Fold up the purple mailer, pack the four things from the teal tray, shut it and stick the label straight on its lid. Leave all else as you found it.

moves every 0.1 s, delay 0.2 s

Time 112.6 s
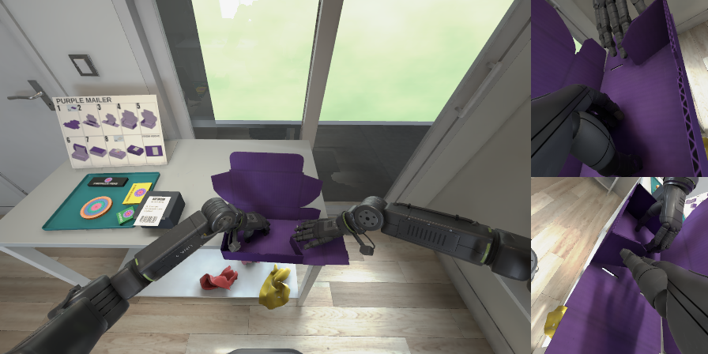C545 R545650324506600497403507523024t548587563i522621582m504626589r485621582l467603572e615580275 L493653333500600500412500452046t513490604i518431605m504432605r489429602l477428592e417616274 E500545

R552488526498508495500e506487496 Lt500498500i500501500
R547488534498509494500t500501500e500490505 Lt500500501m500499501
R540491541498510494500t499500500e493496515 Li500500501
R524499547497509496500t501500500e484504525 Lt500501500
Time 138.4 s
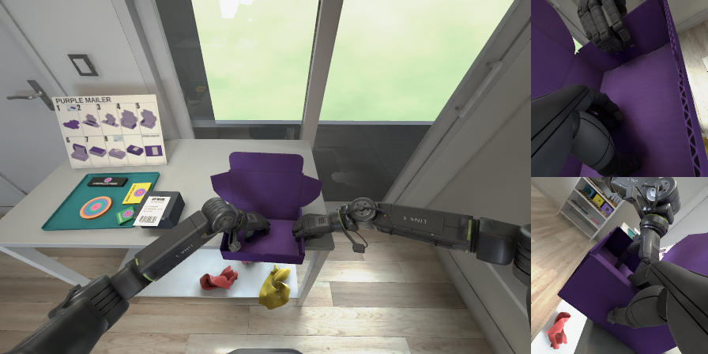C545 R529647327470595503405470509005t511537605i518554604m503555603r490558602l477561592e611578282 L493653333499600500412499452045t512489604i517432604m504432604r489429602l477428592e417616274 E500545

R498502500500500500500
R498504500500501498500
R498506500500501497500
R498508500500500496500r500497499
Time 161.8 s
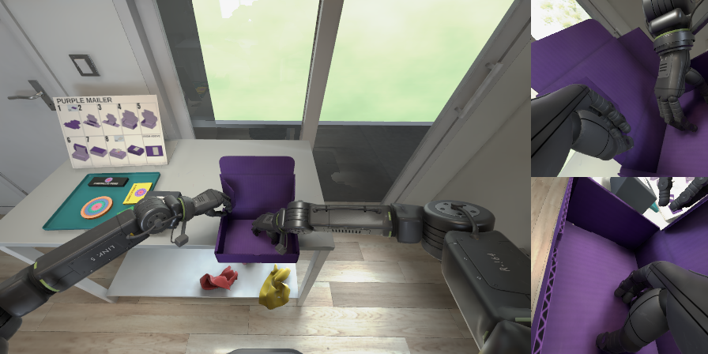C545 R499653333500600500416500554048t512509605i518569605m503569605r489570602l477572592e587586300 L472628340536589528430546445003t513468604i518453605m503454605r489452602l477450592e390600262 E500545

L508504520501477500500e585549483
Ri500507500 L509504522501478500500e582535490
L507503518501483500500e564521494
L504503511500490500500
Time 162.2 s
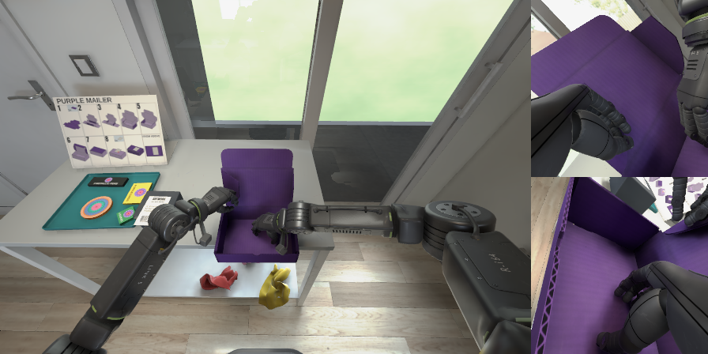C545 R499653333500600501416499554048t512509604i518570605m503570605r489570602l477572592e587586300 L475627346529587540449549429003t513468604i518453605m504453605r489452602l477450592e417626252 E500545

Rt500500501
Rt500499501m500504502 Lr500498500
Lm500498501
hold
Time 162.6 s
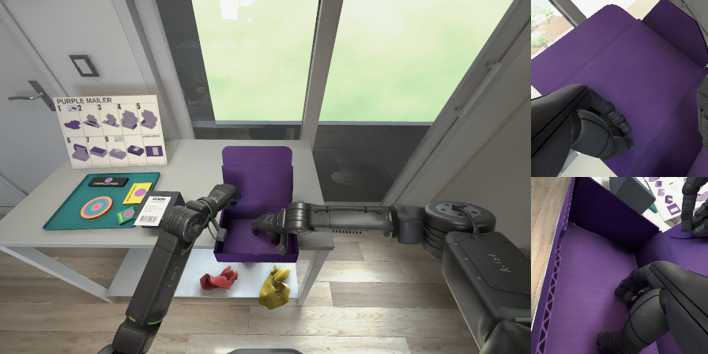C545 R499654333500600501416499554048t513510604i518570605m503571605r489570602l477572592e586586299 L477628350523587544460550423003t513468604i518453605m503452605r489454602l477450592e432631250 E500545

Ri500506500m500504502
Rt500498500 L500502503r500498501
Rm500503501 Lm499499501
Lr500497501
Ri499505500
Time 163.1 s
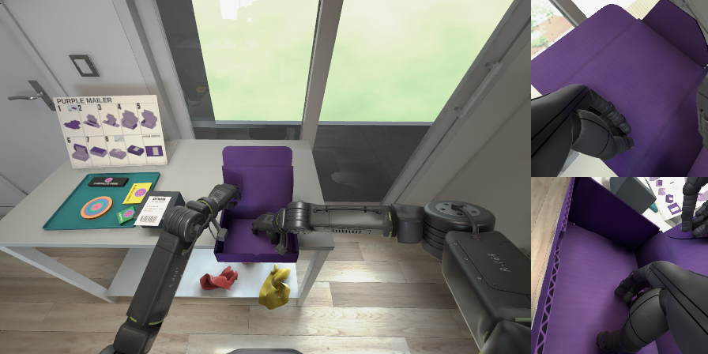C545 R499653333500600501416500554048t513510604i518570605m503570605r489570602l477572592e586586300 L477628350523587545460550423003t513468604i518453605m504452605r490453602l477450592e433631250 E500545

hold
Rm500503502
Rt500497501
Ri500505500 Lm500499501
Lr499497501
Rt501498500i500502500
Rt500505499i500498500m500499500
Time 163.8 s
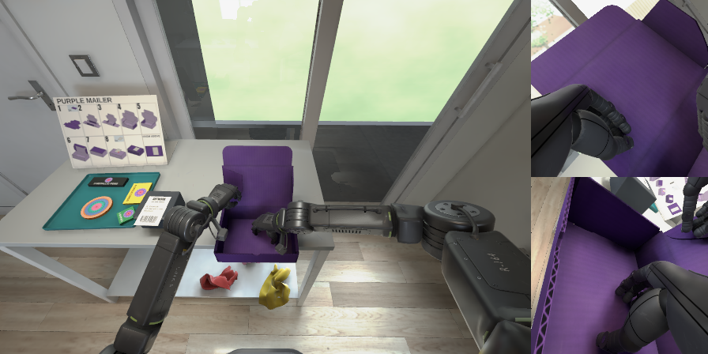C545 R499653333500600501416500554050t512509605i517573606m503570605r489570602l477572592e586586300 L477628350523587545460550423003t513468604i518453605m503453606r490453602l477450592e433631250 E500545

Rt501516498i500492500m500496500 Lm501499500
Rt502526495i500486499m500493499
Rt502524495m500494499 Lm500499499
Rt501515498i500488500m500496500
Rt499483502i500496500m500504501r500499500l500499500
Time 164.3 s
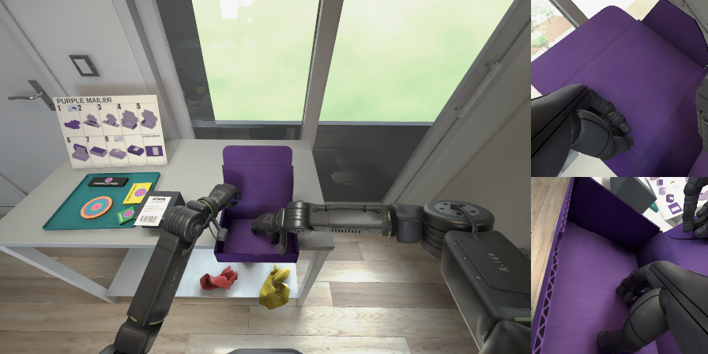C545 R499653333501600500416500554045t513514604i517573605m503569605r489570602l477572592e586586300 L477628350523587545460550423003t513468604i518453605m504452606r490453602l477450592e433631250 E500545

R504511498t498478504i501497501m500506501r500501500
Rm500506501
R503512498t499484502m500506501 Lm500500501
Rt499482501i500496501m500505501
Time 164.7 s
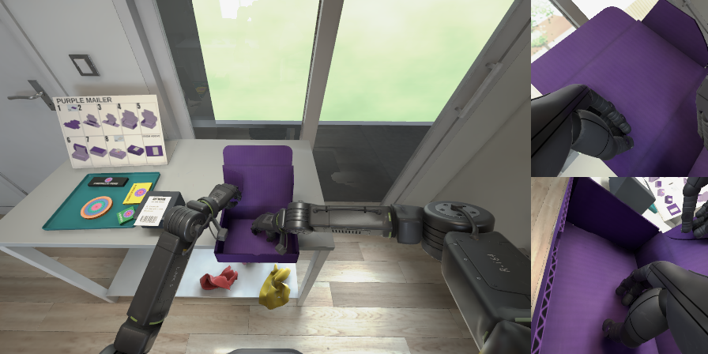C545 R499654333499600501416499555034t513522603i517572605m503565604r489570602l477572592e587586299 L477628350523587544460550423003t513468604i518453605m503452605r489452602l477450592e433631250 E500545

Rt499481501m500505501
Rt499479500i501495500 L502500493499503501500e502501496
Rt499481500i501495500 L506498481499509501500e499502491
R504512498t499482499i501495500 L507495469498515501500m500500499e495501486
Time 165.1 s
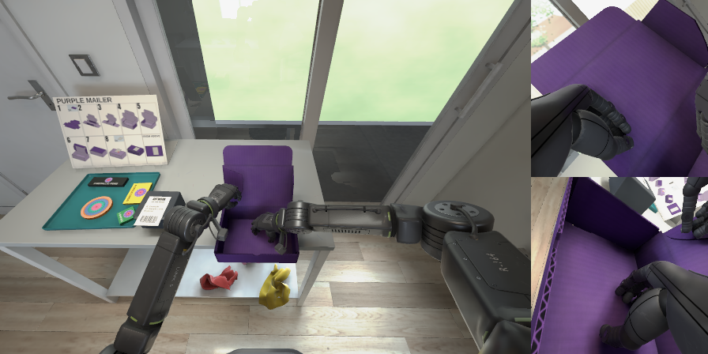C545 R499654333500600501416499555042t513516604i517572606m503570605r489571602l477571592e586586299 L477628350523587544460550423003t513468604i518453605m503452606r489452602l477450592e433631250 E500545

Rt499483499m500504501 L505494461497519501500r500498501e493501484
L494491459496521502500r500500501e483498486
Rt500503500i501494500 L479488460495520503500r500502500
Rt500511501 L465485464495518505500
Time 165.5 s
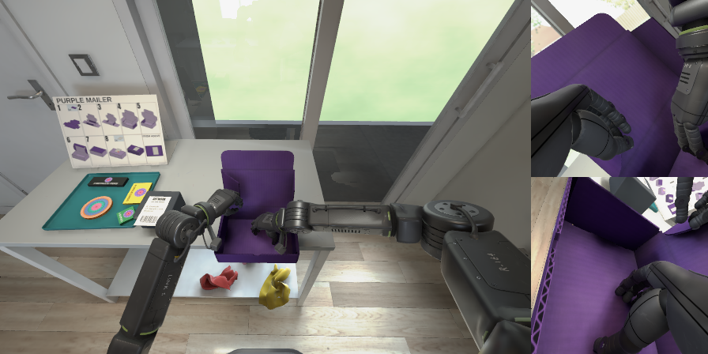C545 R499654333500600501416500555059t512500604i518572605m504571605r489571602l477571592e587586299 L479626341528587540449548429003t513468604i518453605m503453605r489450603l477450592e432631245 E500545

Rt501512501i500492500m499501501 L456482468494516505500r500502499e444479495
Rt501512501 L451480473494514506500e431467498
Rt501512500i500491500 L448479478493512507500e421452500
Rt501513500i500490500m499500502 L446477483492509509500e419439500
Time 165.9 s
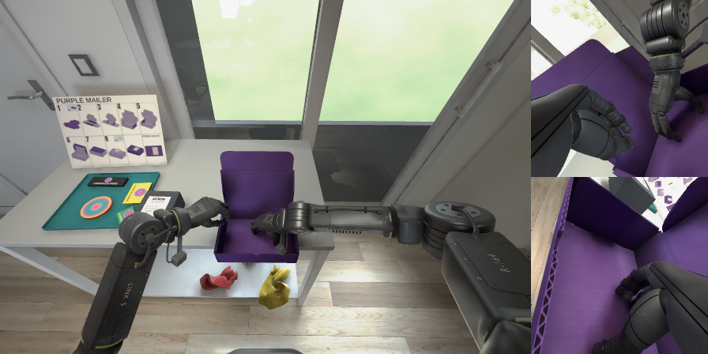C545 R499654333499600501416499555060t512500604i518573605m504572605r489571602l477571592e587586299 L469621327531591529433542440003t513468604i518453605m503452605r489452603l477450592e418628241 E500545

Rt501514500 L446476487491507510500e429434499
Rt501513500i501489500m499499502 L457480491493505508500e451446498
L476488496e474468499
Rt502510500i501490500 L491495499e491488500
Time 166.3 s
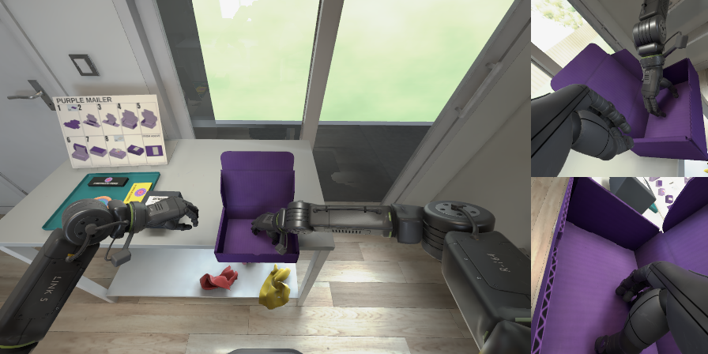C545 R499653333500600501416499554053t512506604i517572605m503571605r489571602l477571592e587586299 L450613319525595518422530445003t513468604i518453605m503452605r489453602l477450592e392609241 E500545

Rt502509500
Rm500499502
Ri500492500
hold
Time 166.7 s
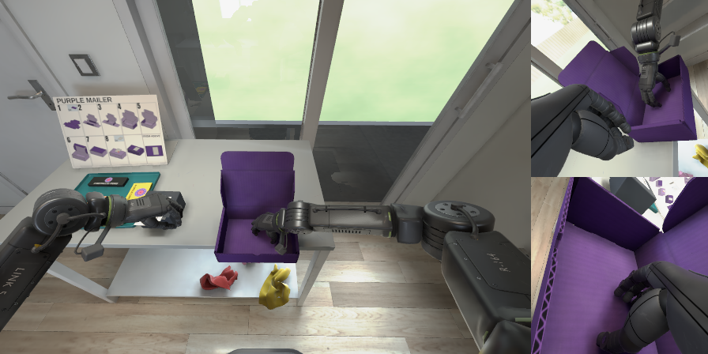C545 R499653333500600501416500554047t512510604i518569605m503571605r489571602l477571592e587586299 L444610318521597514420526446003t513468604i518453605m503452605r489453602l477450592e385601240 E500545

Ri499494500
Rt501506499m500499501 L501501502
Rt501505499i499495499
R504512499t501504500
Rt501501500i499496499
Rt501500500i499497500
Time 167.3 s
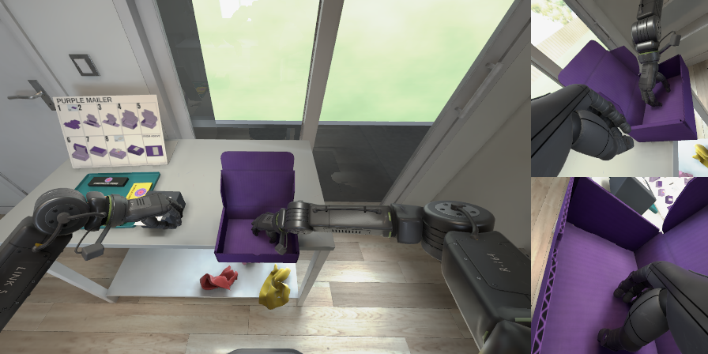C545 R499653333500600501416499554042t513514604i518567606m503570605r489571602l477571592e587586299 L444610318521597514420525446003t513468604i518453605m503452605r489453602l477450592e385601241 E500545

Rt500498500i500499500
R504506498t500501501i500498501m500496501r500497500l500498500
R505489495498498498500t500503500i500498500m500499500r500495500l500496500
R506468492498496499500t500509499i500495500m500497500 L501500500
R506449489499493500500t500515497i500492499m500495499
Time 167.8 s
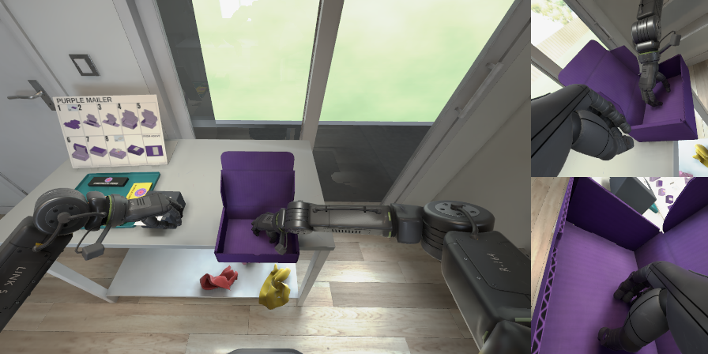C545 R499653333500600501416500554041t513514604i517565605m503571605r489570602l477571592e587586299 L444610319521597514420525446003t513468604i518453605m503452605r489453602l477450592e385601240 E500545

R509445486500491501500t499496500i500503500m500496500
R518458482500486501500t499491501
R528474480500481502500e530472487
R535486480500478503500e532475482
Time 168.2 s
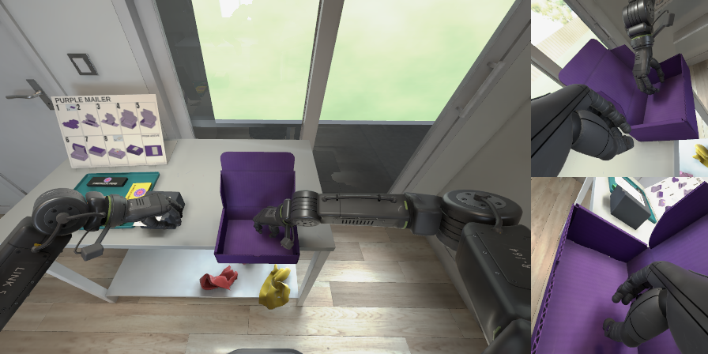C545 R501640329501600500413501549026t513524603i517559605m503566605r489566602l477567592e592577299 L444610318521597514420525446003t513468604i518453605m503452605r489453602l477450592e385601239 E500545

R538494480500478503500
R538501483500478503500
R535510487500480502500
R526522493500485502500
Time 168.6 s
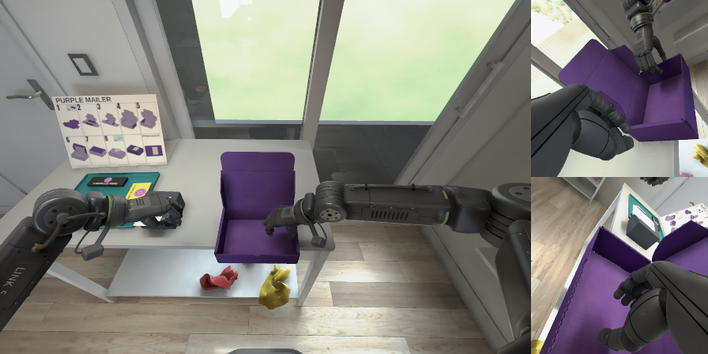C545 R512633322498600501404498526039t512514604i517565605m503565605r489566602l477567592e603569293 L444610318522597514420525446003t513468604i518453605m503452605r489453602l477450592e385601239 E500545

R515534496
R507541498499497500500
R502539499
R501526498
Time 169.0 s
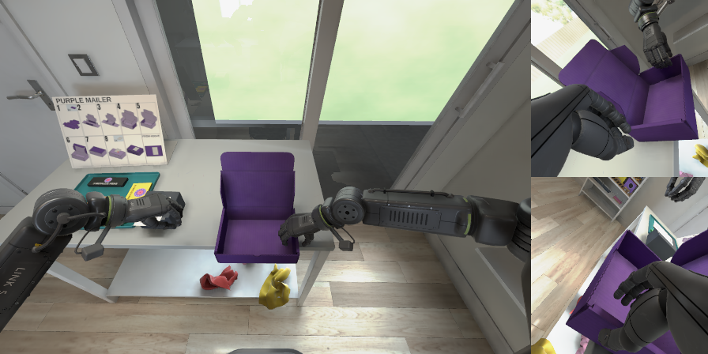C545 R522639319495600500400495507039t512513604i517565605m503565605r489566602l477567592e608571287 L444610318521597514420525446003t513468604i518453605m503452605r489453602l477450592e385601240 E500545

R500512498
R501503499
hold
hold
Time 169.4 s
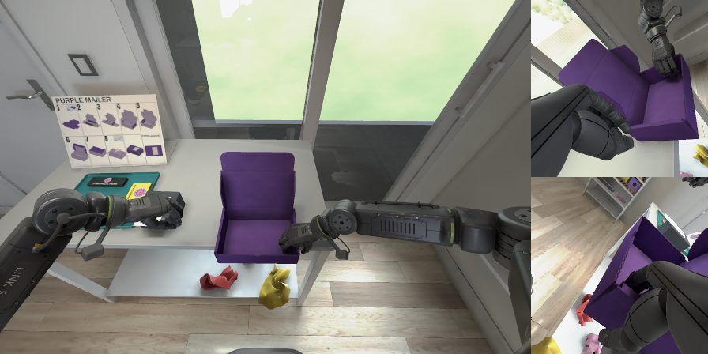C545 R522650319495600499400495506039t512513604i517565605m503565605r489566602l477567592e606576287 L444611318521597514420525446003t513468604i518453605m503452605r489453602l477450592e385601239 E500545

Rt500503500i500497500m500497500r500496500l500498500
Rt500509500i500491500m500491500r500491500l500492500
Rt500512500i500489500m500488500r500488500l500489500
Rt500511500i500489500m500488500r500488500l500490500
Rt500510500i500490500m500495500r501494500l500490500
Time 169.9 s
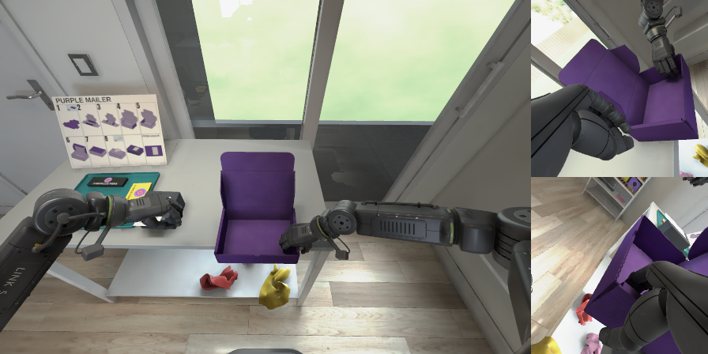C545 R522650319496600499400496507033t512516604i517562605m503562605r489562602l477565592e606576288 L444611318521597514420525446003t513468604i518453605m503452605r489453602l477450592e385601239 E500545

Rt500502500i500495500m500495500r501494500l500495500
Rt500503500i500496500m500496500l500495500
Rt501503499i500498499m500498499r500497500
Rt502515495i500492497m500496498r500497499l500496500
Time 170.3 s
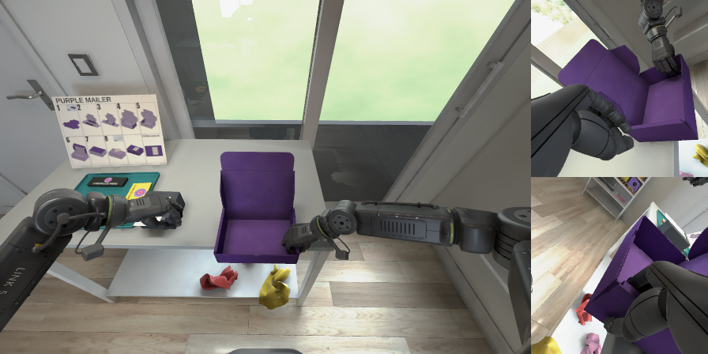C545 R522650319496600499400496507010t512528604i517550605m503551605r490551602l477552592e606576288 L444611318521597514420525446003t513468604i518453605m503452605r489453602l477450592e385601239 E500545

Rt503524490i499488495m501494497r500496498l500496500
Rt503526488i499487495m501493497r500495498l500496499
Ri499486494l501497499
Ri500485493m500493497l501498499
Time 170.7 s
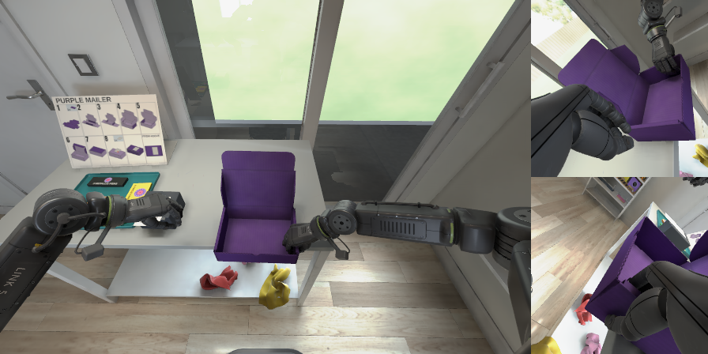C545 R522650319496600499400496506005t513530604i517547605m503548604r490549602l477549592e606576288 L444611318521597514420525446003t513468604i518453605m503452605r489453602l477450592e385601239 E500545

Rt501522490i501485494
Rt501520491i501486494m500494498
Rt500518492i500487495m500496498r501498500
R498499501t499516493i499490496
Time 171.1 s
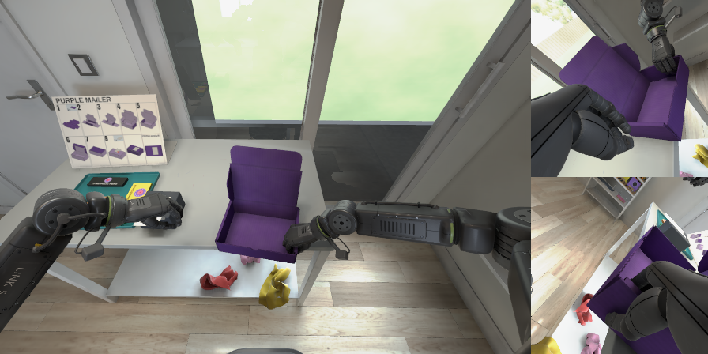C545 R522650319496600499400496506004t514531604i517548605m504548604r489547602l477546591e606576288 L444611318521597514420525446003t513468604i518453605m503452605r489453602l477450592e385601239 E500545

R488499508500499500500t499514495i500491497m500497499r500499500e488499512
R478498517t499512495r500498499
R470498523t498512496m500498499l500501500
R467499525501499500500t498511496
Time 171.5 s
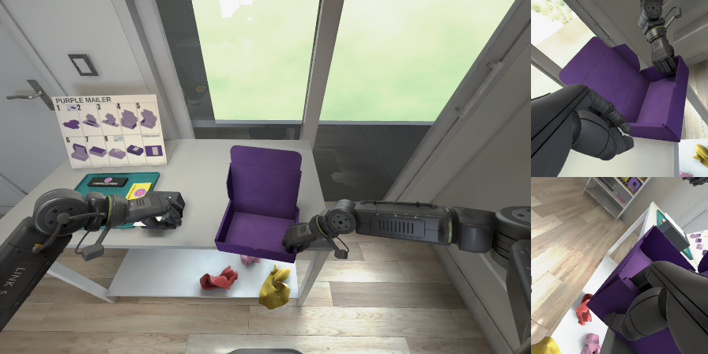C545 R521650320495600499400496506004t514531604i518548605m503548604r490547602l477546591e605576289 L444610318521597514420525446003t513468604i518453605m503452605r489453602l477450592e385601239 E500545

R467499525501499500500t498510496i499492497r500499500
R467499524501498500500i499493497
R468499524t498511496
R467499524t499514495i500492497r500498499
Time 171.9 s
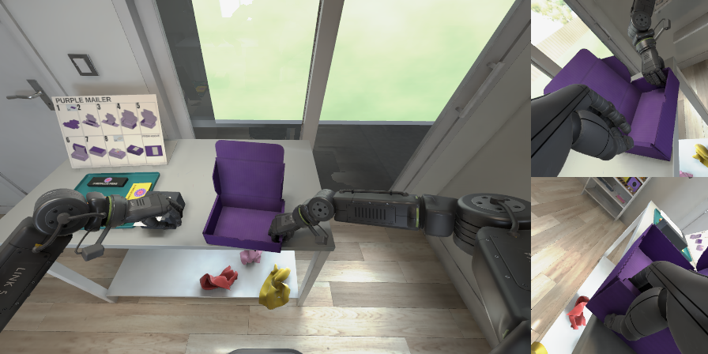C545 R510650329496600499400496505005t513530604i518548605m503548605r490546602l477547591e595578297 L444611318521597514420525446003t513468604i518453605m503452605r489453602l477450592e385601239 E500545

R467499525501499500500t499516494i500490496m500497499r500497499
R470499523t500518493e464504514
R480499515i499489496
hold
